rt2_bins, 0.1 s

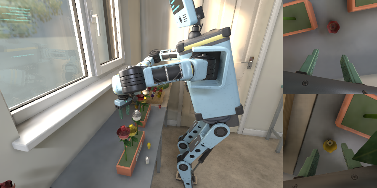R 482 -84 56, 0 -1 -100, -61 80 -1, 51. L 470 203 105, 1 0 -100, 38 93 0, 50. Base. Camera 135 946 590, 26 -89 -39, -96 -27 -3

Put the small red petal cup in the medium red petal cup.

0 128 128 128 128 128 128 136 118 130 118 128 128 128 138 128 128 128
